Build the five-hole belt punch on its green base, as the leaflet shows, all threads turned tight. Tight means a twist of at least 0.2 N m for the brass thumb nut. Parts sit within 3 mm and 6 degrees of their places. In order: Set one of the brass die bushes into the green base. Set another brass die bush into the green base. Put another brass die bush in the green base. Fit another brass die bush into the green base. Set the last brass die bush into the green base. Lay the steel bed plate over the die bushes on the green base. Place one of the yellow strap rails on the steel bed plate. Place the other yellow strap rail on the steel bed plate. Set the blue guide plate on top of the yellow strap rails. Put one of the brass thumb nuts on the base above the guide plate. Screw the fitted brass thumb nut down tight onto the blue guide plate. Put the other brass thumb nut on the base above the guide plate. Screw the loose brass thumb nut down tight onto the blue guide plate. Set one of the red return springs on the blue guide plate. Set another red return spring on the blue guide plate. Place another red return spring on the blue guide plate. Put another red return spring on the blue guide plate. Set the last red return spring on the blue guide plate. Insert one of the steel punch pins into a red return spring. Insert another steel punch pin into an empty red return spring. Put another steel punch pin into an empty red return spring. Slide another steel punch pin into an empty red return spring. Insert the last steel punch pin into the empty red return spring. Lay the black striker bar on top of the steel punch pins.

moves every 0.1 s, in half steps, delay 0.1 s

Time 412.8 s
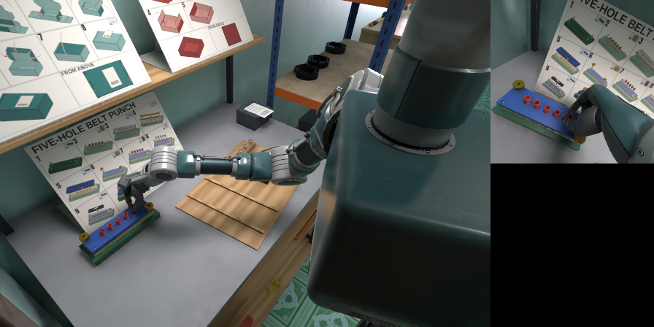C541 R422665389483597481421498561001t515535624i516557626m507545563r490542556l478542551e532626394

R502504497
R501504498
R501504498
R501502498502500497500
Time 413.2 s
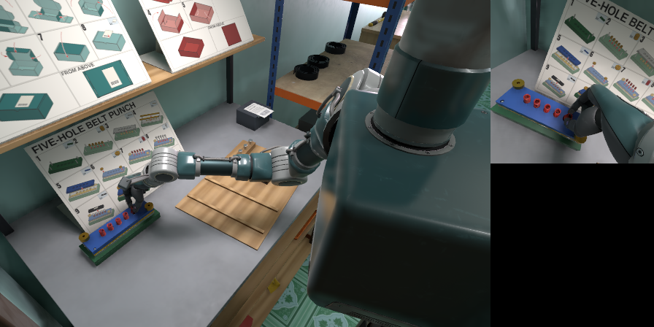C541 R422666390483597481421498561001t516535624i516557626m507545563r490543556l478542551e532626393

R502502497507500493500
R499500494515500489500
R495500489520500485500
R494498488524500483500
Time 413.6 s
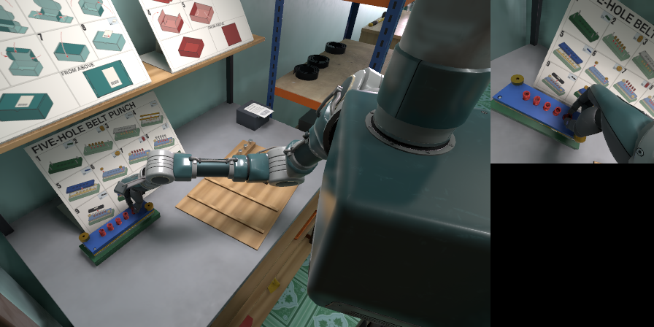C541 R422667390489599488421498561001t516535624i516557626m507545563r490543556l478542551e530626393

R494500488523500482500
R497498493515500489500
R500498497
hold
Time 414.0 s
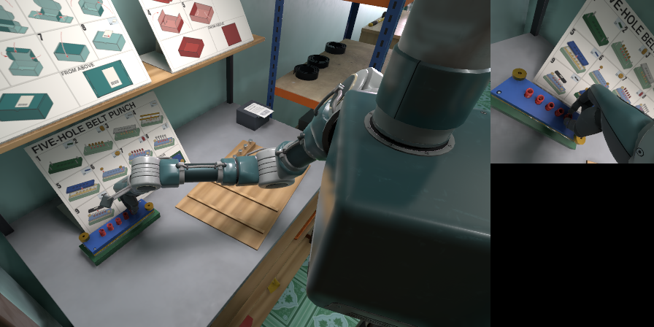C541 R421667389499600501420498561001t516535624i516557626m507545563r490543556l478542551e523625390

hold
Rt501512496i502488496
Rt501504499i501496499
Rt500499500i500501500
Rt500499500i500501500
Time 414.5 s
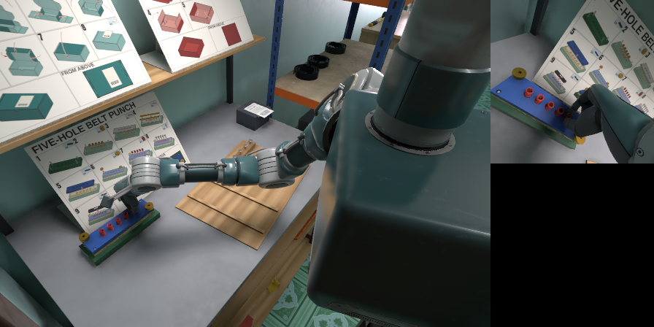C541 R421667389498600501420498561002t516535624i516558626m507545563r490543556l478542551e523625390

Rt500498500i500501500
Rt500498500i499502500
Rt500496499i499505499m500500502r500499501l500499501
Rm500501504r500497503l501498503
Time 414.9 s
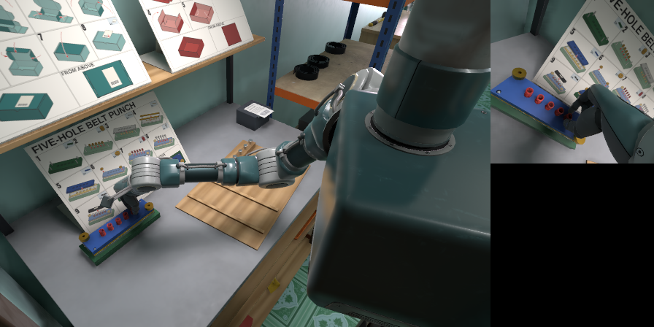C541 R421667389498600501420498561005t516532625i516560626m507545563r490543556l478542551e523625390

Rt500498500i500503500m500500505r500498506l501498505
Rm500498507r500499504l500499503
Rt499500500m500499506r500500503l500500502
Rm500500502r500501504l500500502
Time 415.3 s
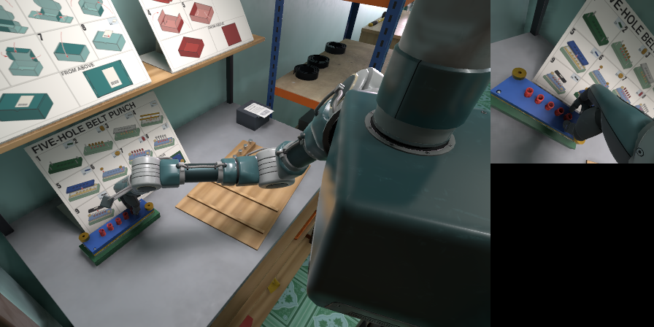C541 R421667389498600501420498561011t516529624i515565626m507545568r490540560l479539555e523625390

Rm499500502r500500504
Rr500500502l500500502
Rr500500502
R503494500t500497501i499503500m500500502l501500502
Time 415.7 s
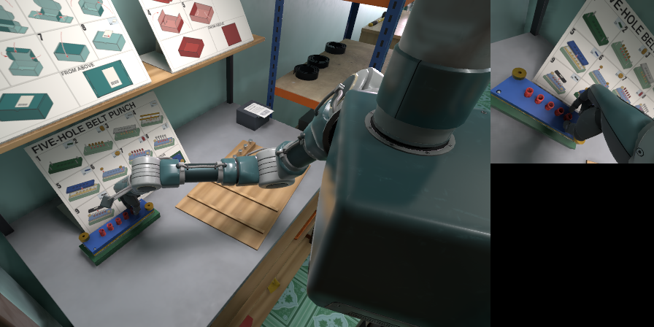C541 R421667389498600501420498561010t515529624i515564626m506543573r490540565l478539558e523625390

R514474508m500500501e506490519
R528456522501502498500t500497500
R552464544
R574486561498502499500i500501500
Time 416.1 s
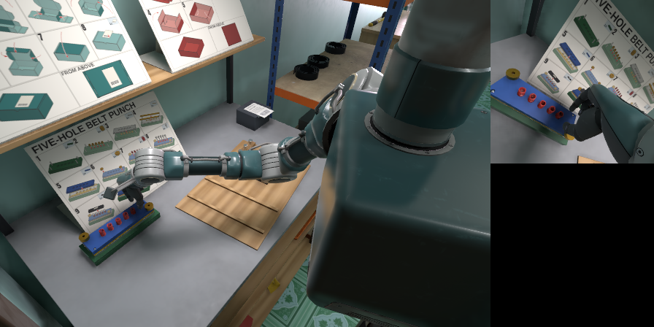C541 R425661392499600502421498561014t515526624i515567626m506543574r490540566l479539559e525623393

R586498572498502499500
R587500575500504500500
R585500574e587468551
R585500574500504500500e587458551
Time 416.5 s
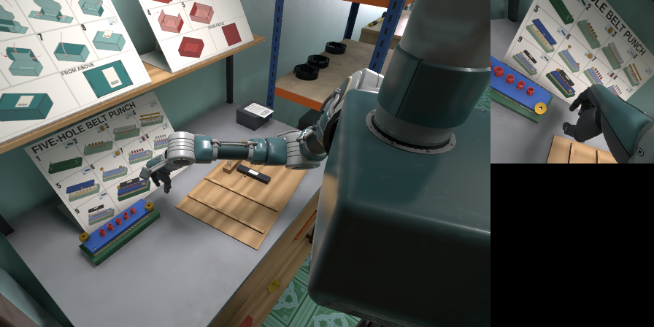C541 R442661408499600501422499563015t515526624i515567626m506543574r490540566l479539559e542620403

R585500574
R585500574498502499500
R585500574500504497500
R585500574
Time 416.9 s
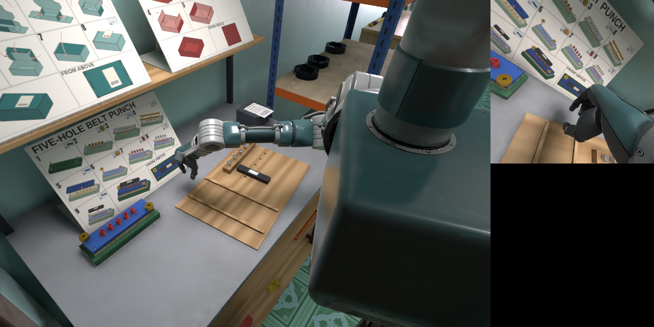C541 R460661424500600500423500564015t515526624i515568626m506543574r490540566l479539559e560611413

R586500572
R586498572500504500500
R585498571
R580502568
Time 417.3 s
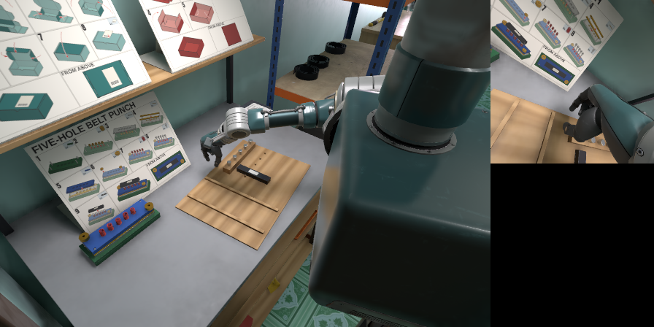C541 R478661440500600500425500566015t515526624i515568626m506543574r490540566l479539559e576596419

R563512553501502498500e532448510
R544520535
R522514518
hold
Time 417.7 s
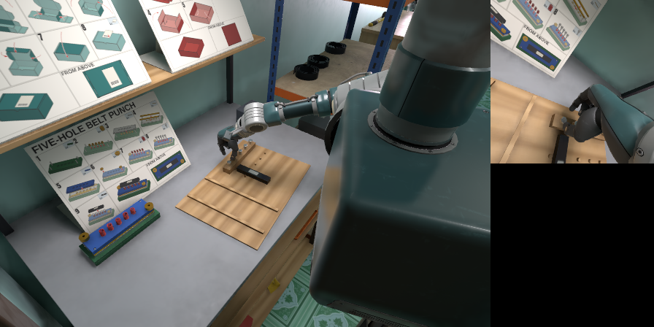C541 R489664450501600500426501567015t515526624i515568626m506543574r490540566l479539559e584585421

R501500498
hold
R502502497
R502518497
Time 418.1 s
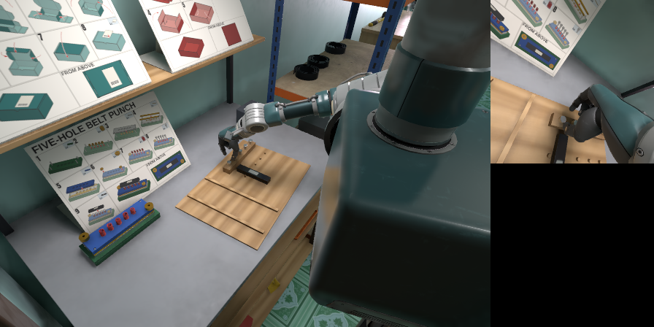C541 R489664450501600500426500567015t515526624i515568626m506543574r490540566l479539559e584585421

R501534496
R500536497
R501526498
R501514498500500500500
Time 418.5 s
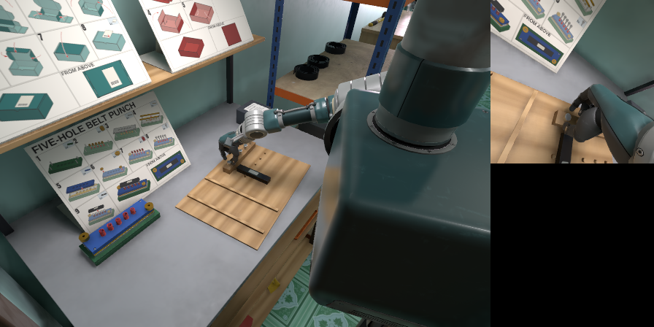C541 R490671450501600500426501567015t515526624i515568626m506543574r490540566l479539559e583590419

hold
hold
R501498496t500502500i500496499
Rt500504500i500493499
Rt500504500i500494500
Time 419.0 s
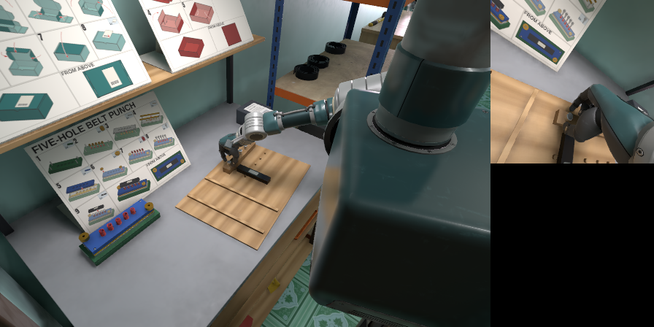C541 R490672450501600500426501567014t515526624i515567626m506543574r490540566l479539559e583591419

Rt500504500
Rt500503500i500496500
Rt500503500i501495500
Rt500501500
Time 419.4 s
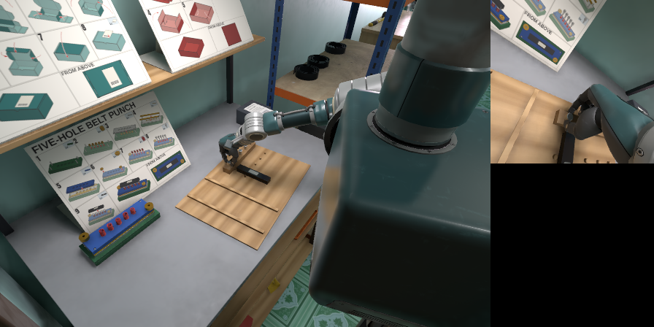C541 R490672450501600500426501567006t515531624i515561626m506543574r490540566l479539559e583591419

Rt501504499i501495498r500500499
Rt501510497i501490496m500500497r500500497l500500498
Rt501515496i502487495
Rt501514496m500500497r500500497l501500497
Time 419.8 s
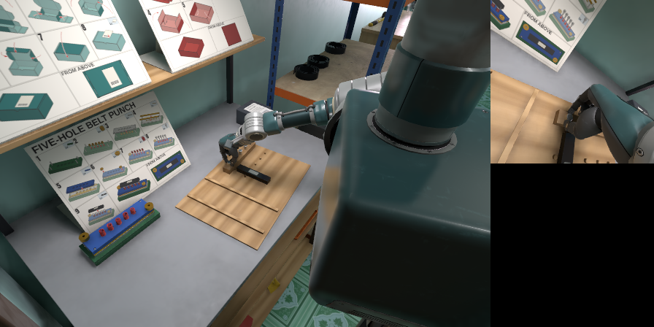C541 R490672450501600500426501567004t515532624i516558625m506544573r490540565l479539559e583591419

Ri502487495m500500497r500500497
Rt501514496m500500497r500500497l501500498
Rm500500497r500500497l500500498
hold
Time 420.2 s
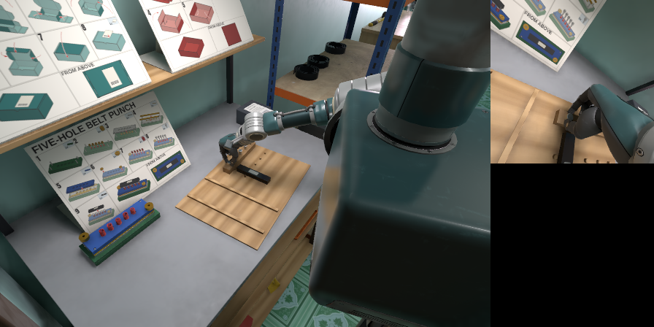C541 R490672450501600500426501567004t515532624i516558625m506544569r490540561l479539555e583591419

R501494498m500500497r500500497l500500498
R501478498
R501458498m500500497r499501498l500501498
R502438497
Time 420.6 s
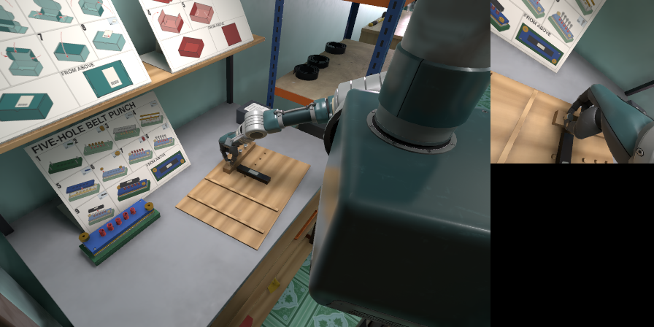C541 R490669450501600500426501567004t515532624i516558625m506544566r491540558l479539553e583590419

R502428497t502514495m500501497r500501499l500501499
R501430496
R498442496r500501499l500501499
R500466497
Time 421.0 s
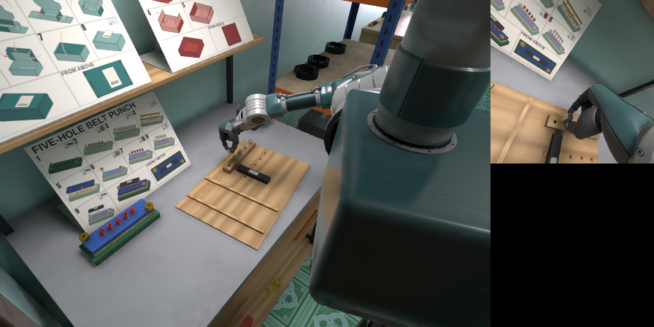C541 R490655450501600500426501567004t515533624i516558625m506545563r490541557l479541552e586581422

R501486498
Rr500501499
hold
hold
Re505524489
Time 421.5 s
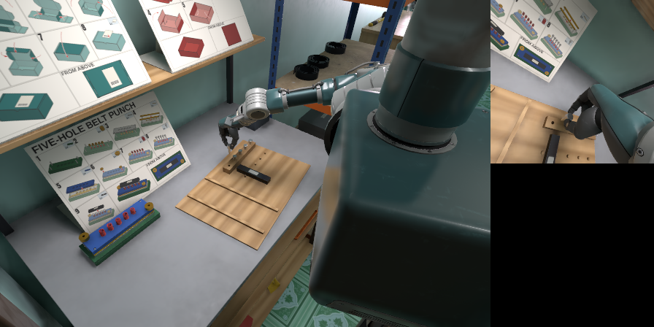C541 R490653450501600500426501567004t515533624i516558625m506545563r490542556l478541551e586579422

Re509558472
R502500497e510580461
R502500497e504584456
Re496584453
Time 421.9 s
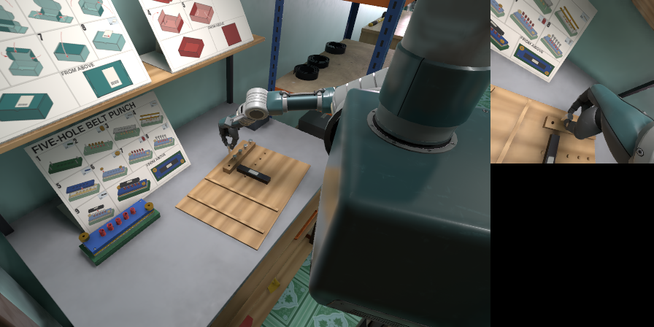C541 R490652450501600500426501567004t515533624i516558625m506545563r490543556l478541551e588589417

Re488582450
R500500497e481580447
Re475578446
R502500497e467574445
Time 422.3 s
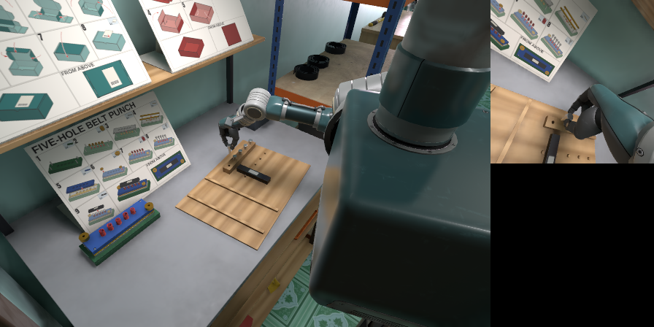C541 R489652450501600500426501567004t515533624i516558625m506545563r490543556l478541551e586607407

R502500497500502500500e462568446
Re471544465
hold
R501498498
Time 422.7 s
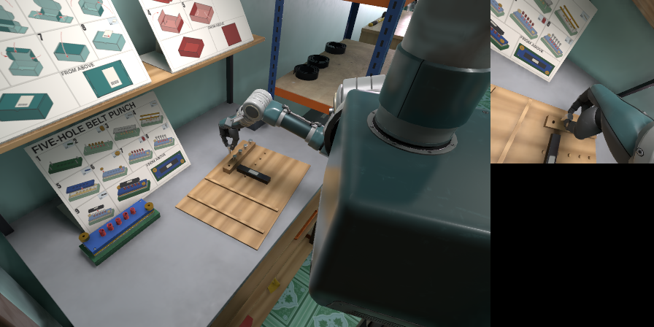C541 R489653450500600500426501567004t515533624i516558625m506545563r490543556l478541551e579620396

hold
hold
R480496476500498500500
R456496455
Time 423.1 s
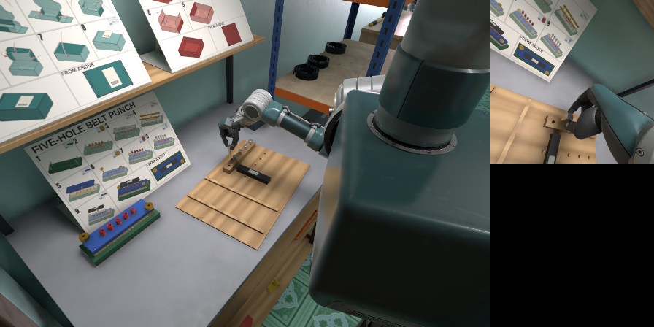C541 R490653450501600500426500567004t515533624i516558625m506545563r490543556l478541551e579620396

R437496437500498500500
R427496430
R422496423500498500500
R421498421500498500500
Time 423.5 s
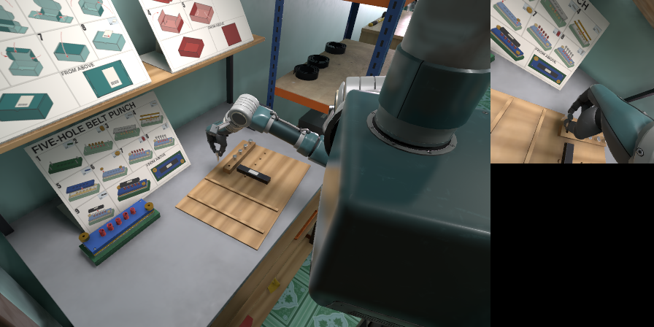C541 R478652439501600500425501566004t515533624i516558625m506545563r490543556l478541551e572624395

R421498421500496500500
R420498420
R420498420
R421498421502498501500
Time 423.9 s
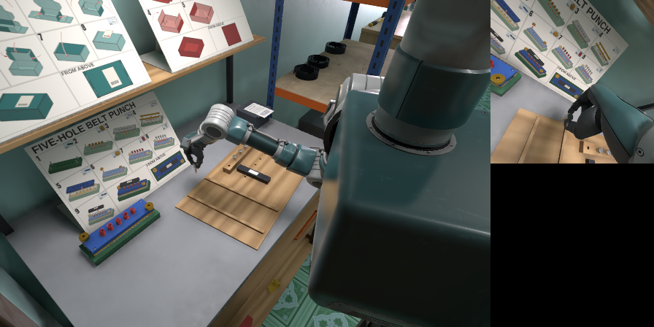C541 R463652425501600500424501565004t515533624i516558625m506545563r490543556l478541551e557629392

R421498421
R421498421500496500500
R421498421
R421496421
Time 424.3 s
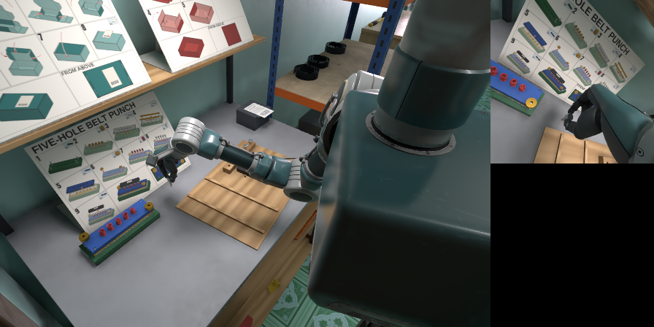C541 R444652406501600501423500564004t515533624i516558625m506545563r490543556l478541551e540632386

R420496420500498503500
R420498420500496503500
R421498421e427482471
R421496421502498501500e426468497
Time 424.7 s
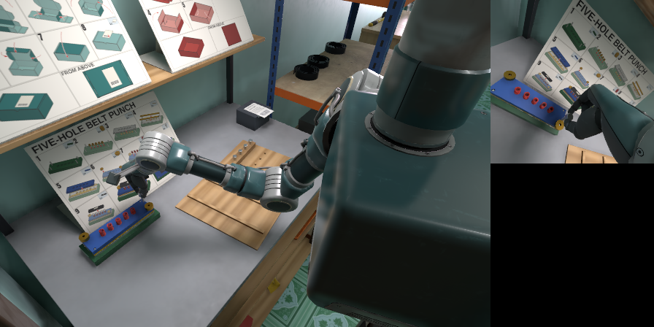C541 R427652390500600501422500562004t515533624i516558625m506545563r490543556l478541551e524632377

R422496423502498501500e425458513
R428500428e428456516
R444508444499498502500e444464507
R463518462e465480495
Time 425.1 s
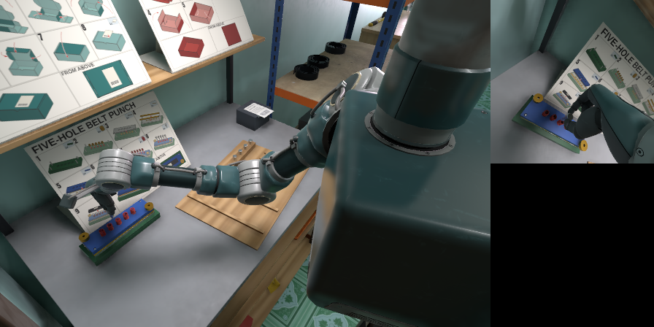C541 R410652374500600501421499562004t515533624i516558625m506545563r490543556l478541551e508624377

R485514480
hold
R502498497
hold
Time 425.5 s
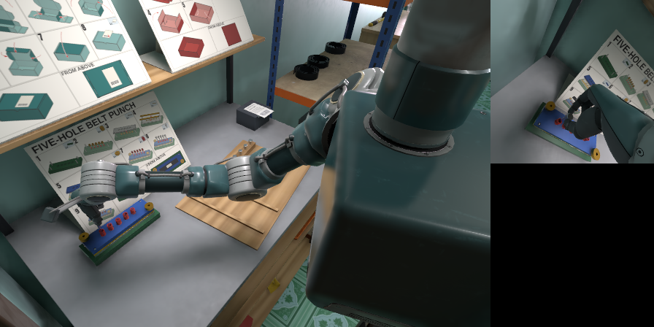C541 R405655369500600501421499561004t515533624i516558625m506545563r490543556l478541551e504622376

hold
R502506497
R504514498
R504518498
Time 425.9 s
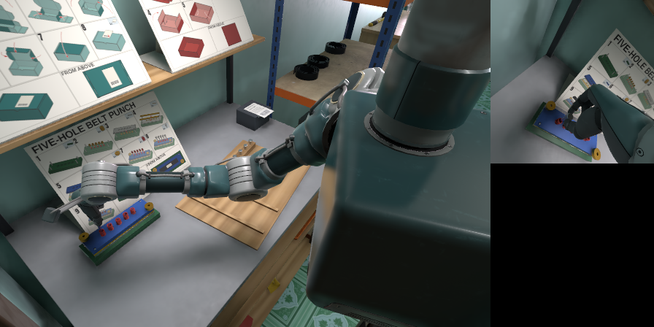C541 R405656369500600501421499561004t515533624i516558625m506545563r490543556l478541551e504622376

R501518498
R501522498
R501524498501500498500
R502522497
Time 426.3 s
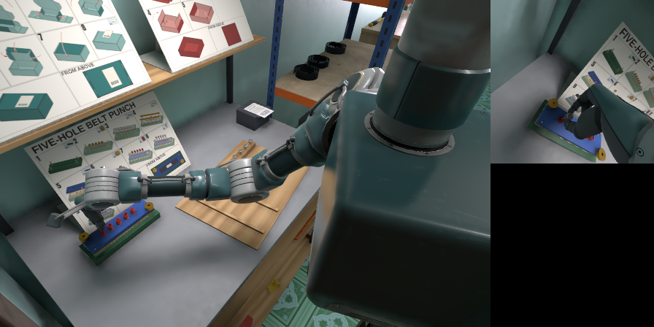C541 R406660369500600501421500561004t515533624i516558625m506545563r490543556l478541551e505623375

R502516497
R501510498
R501502498
hold
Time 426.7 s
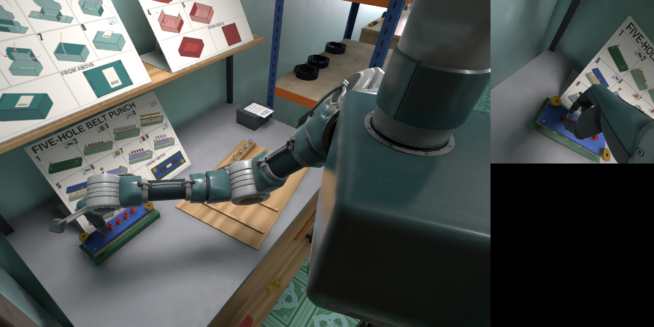C541 R406664369501600501421500561004t515533624i516558625m506545563r490543556l478541551e506623375

hold
Rt501510497i501490497
Rt500503499i500497499
Rt500499500i500501500
Rt500499500i500501500
